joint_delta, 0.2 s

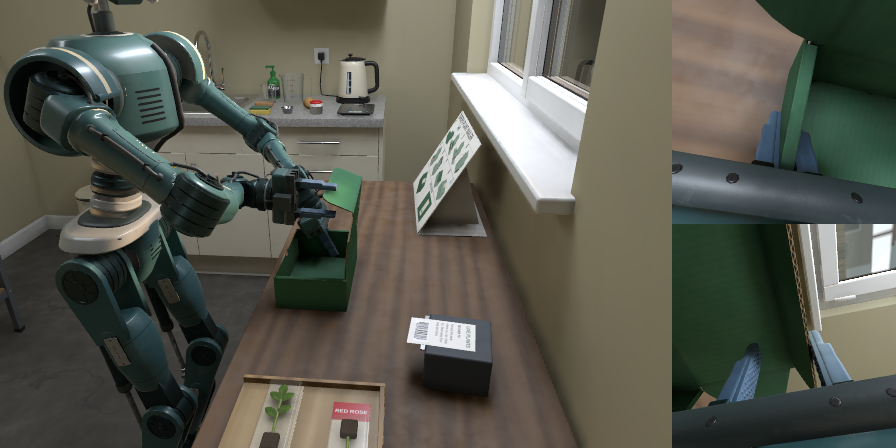R joints 65 23 -110 114 -28 -100 15, 484 -48 228, 100 -1 -6, 6 1 100, 50. L joints 39 33 -73 100 22 -72 67, 467 123 23, 45 -1 -89, -1 -100 0, 9. Torso joints 484. Base. Camera 619 -1022 618, -12 90 -41, 99 12 -2

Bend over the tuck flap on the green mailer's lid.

R501500501499501501500499 L496501498499487508506496 B500500500
